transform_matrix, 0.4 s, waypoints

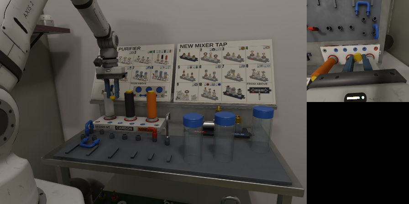R 640 112 161, 0 0 -100, -12 99 0, 26. Camera -92 -338 343, 91 33 -25, 33 -94 -4
matrix: -0.992 -0.125 -0.004 0.640 -0.125 0.992 -0.002 0.112 0.004 -0.001 -1.000 0.161; gripper: 0.026

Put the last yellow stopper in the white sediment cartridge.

matrix: -0.996 -0.087 0.000 0.698 -0.087 0.996 0.003 0.170 0.000 0.003 -1.000 0.205; gripper: 0.018
